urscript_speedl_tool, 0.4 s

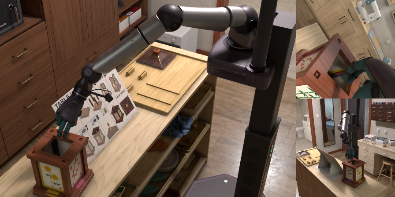R -308 1052 1209, -34 94 9, -35 -3 -93, 53, tips 15 13 124, 24 81 126, 6 81 126, -10 40 66, -22 39 59. Base. Camera 2148, 0 60 80, 100 0 0

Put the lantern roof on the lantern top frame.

speedl(in_tool([-0.020, -0.195, -0.103, 0.08, -0.03, 0.14]), a=5)
rq_move(115)
set_thumb([0.000, 0.000, 0.000])
set_index([0.000, 0.000, 0.000])
set_middle([0.000, 0.000, 0.000])
set_ring([0.000, 0.002, 0.002])
set_little([0.000, 0.000, 0.000])
set_base([0.000, 0.000, 0.000])
